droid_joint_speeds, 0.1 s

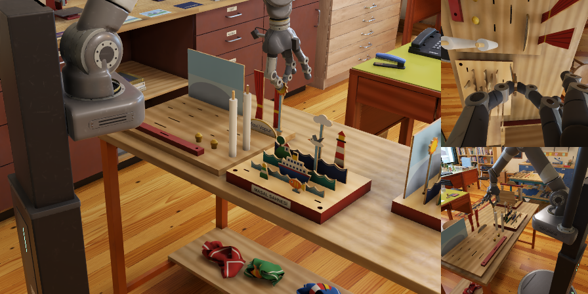R joints -14 34 -15 98 1 51 -37, 657 38 253, 10 3 -99, 95 28 11, 0, tips 0 -10 175, 30 100 175, 0 11 177, -30 95 176. Torso joints 873. Base. Camera -412 -1423 917, 45 77 -44, 86 -50 0

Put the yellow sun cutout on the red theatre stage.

[0.41, 0.05, 0.05, 0.02, 0.07, -0.07, -0.39, 1.00, 0.000, 0.000, 0.000, 0.000, 0.000, 0.000, 0.000, 0.000, 0.000, 0.000, 0.000, 0.000, 0.000, 0.000, 0.000, 0.00]
